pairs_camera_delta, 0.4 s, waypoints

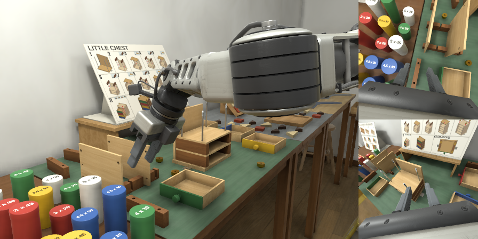R 222 -116 1086, -82 57 9, -6 -24 97, 34. L -84 88 669, -43 81 41, 60 -9 80, 44. Base. Camera 383, 0 -97 -23

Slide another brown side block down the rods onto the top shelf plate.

R: position x=+0 y=+0 z=+0 | L: position x=+0 y=+0 z=+0 rotation rx=+0.0 ry=+0.1 rz=+0.0 | base forward=-60 left=+0 turn_left=+0.2
